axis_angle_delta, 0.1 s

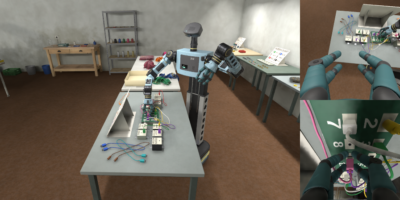R 544 -134 71, 28 25 -93, -64 76 0, 5, tips 19 -10 132, 19 11 131, -19 15 132, -19 -15 132. L 574 362 504, 39 -40 -83, -71 -70 0, 40, tips 19 28 131, 19 -28 131, -19 -28 131, -19 28 131. Base. Camera 1592 868 888, -66 -62 -43, -67 74 -2

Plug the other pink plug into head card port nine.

right position: -0.1 -0.1 -0.4; rotation: -0.89 0.45 -0.02 0.4; gripper: 0.5; index: 0.0 -0.1 -0.1; middle: 0.0 -3.9 -2.5; ring: 0.0 3.9 -2.5
left position: 0.0 0.0 0.0; index: 0.0 0.0 0.0; middle: 0.0 0.0 0.0; ring: 0.0 0.0 0.0
base: 0.0 0.0 0.0
